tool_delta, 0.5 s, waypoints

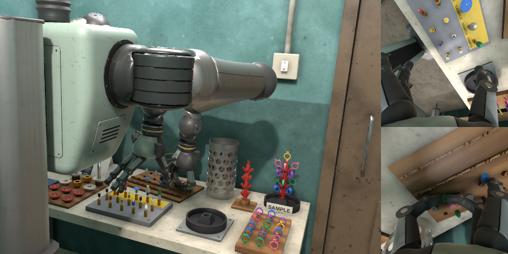R -8 487 1189, -9 99 11, -60 -14 78, 4, tips 0 -13 128, 23 87 141, 0 9 130, -23 89 140. L -106 390 957, -8 100 -5, 83 10 55, 126, tips 0 74 145, 23 -103 129, 0 -72 147, -23 -103 129. Base. Camera 500, 1 22 98, 100 -5 0

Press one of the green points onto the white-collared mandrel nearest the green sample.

R501499501501500499496t500504498i500495502m500493497r500493503 L539487491499492462468t500484500i500500500m500521500r500501500 B500500500
